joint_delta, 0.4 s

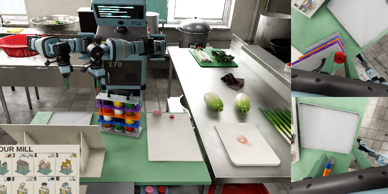R joints 130 59 -100 111 -76 96 -62, 435 -306 1108, 0 -1 -100, -92 -39 1, 66. L joints 126 -13 -97 53 111 -91 10, 498 -120 1119, 1 -1 -100, -82 -57 0, 26. Torso joints 471. Base. Camera 1737 84 1733, -88 4 -47, 4 100 3

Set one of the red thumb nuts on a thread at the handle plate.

R500501500500500500500500 L491526498554495514525474 B500500500
